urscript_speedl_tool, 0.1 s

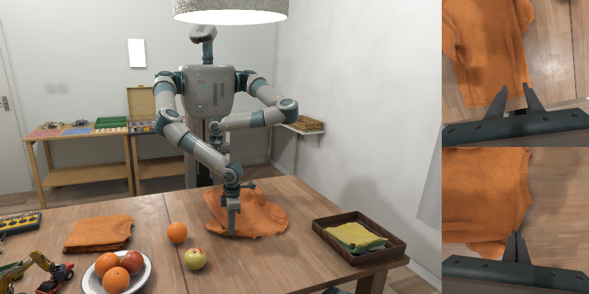R 44 678 946, 0 100 0, 13 0 -99, 2. L -20 569 1259, 1 100 1, -97 1 -24, 42. Base. Camera 712, 0 32 95, 100 0 0

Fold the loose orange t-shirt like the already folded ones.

speedl(in_tool([0.000, 0.000, 0.000, 0.00, 0.00, 0.00]), a=5) # right
rq_move(255) # right
speedl(in_tool([-0.102, 0.084, 0.094, 0.02, -0.01, -0.07]), a=5) # left
rq_move(176) # left
set_base([0.000, 0.000, 0.00])
